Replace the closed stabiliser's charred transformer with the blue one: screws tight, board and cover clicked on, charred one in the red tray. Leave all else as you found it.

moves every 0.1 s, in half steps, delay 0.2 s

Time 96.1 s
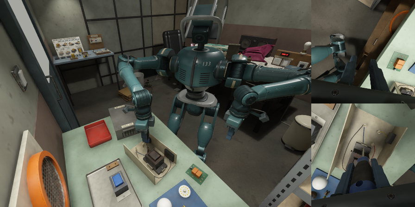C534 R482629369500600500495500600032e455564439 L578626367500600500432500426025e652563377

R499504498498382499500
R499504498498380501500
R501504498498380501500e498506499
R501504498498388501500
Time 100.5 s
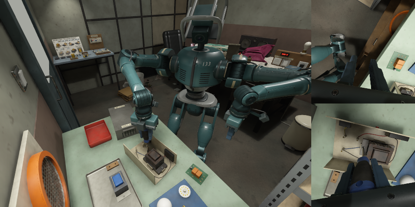C534 R482629370500600500599500486032e458557439 L578626367500600500432500426025e652563377

R496504499499380502500
R496504499498382501500e494512500
R496504499498380499500
R497504497498382501500
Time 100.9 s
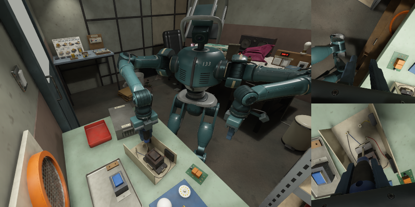C534 R482629370500600500574500568032e456561439 L578626367500600500432500426025e652563377

R499504498499382502500
R499504498498382501500e499508498
R499504498498380501500
R499504498498380499500
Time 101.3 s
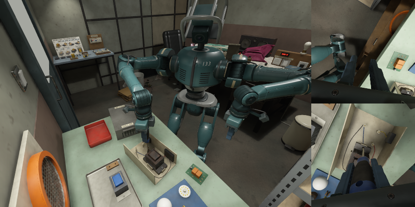C534 R482629369500600500496500600032e456563439 L578626367500600500432500426025e652563377

R499504498498378499500
R501504498498380499500
R501504498498380501500
R501502498498390501500
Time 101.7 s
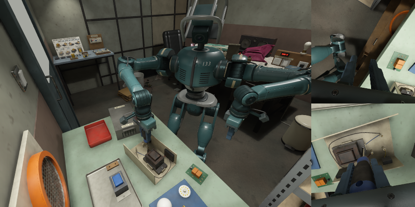C534 R482629369500600500420500560032e455566439 L578626367500600500432500426025e652563377

R500496500498432499500e497498503
R498490499500482500500
R498488499500542500500
R500494500500590500500
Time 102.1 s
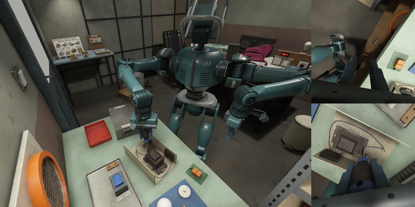C534 R482628369500600500401500514032e455566439 L578626367500600500432500426025e652563377

R499498502501612498500
R499500502501616498500
R498500499502618501500e507486498
R498500499502618501500
